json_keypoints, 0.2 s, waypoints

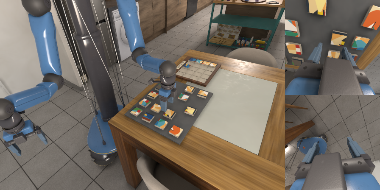R 445 -457 855, 0 0 -100, 0 -100 0, 94. L 527 192 820, 0 0 -100, 43 -90 0, 66. Base. Camera 1068 -208 1452, -69 33 -64, 49 87 -8
{"right": {"points": [445.5, -457.1, 974.6, 445.5, -400.2, 854.6, 445.5, -514.2, 854.7]}, "left": {"points": [527.5, 191.0, 940.2, 545.8, 152.8, 820.0, 508.7, 230.3, 820.4]}, "base": [0.0, 0.0, 0.000]}

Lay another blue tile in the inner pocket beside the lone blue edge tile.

{"right": {"points": [445.4, -457.1, 974.7, 445.4, -400.1, 854.7, 445.4, -514.1, 854.7]}, "left": {"points": [562.3, 146.1, 938.5, 581.3, 107.2, 818.6, 544.2, 184.6, 818.3]}}
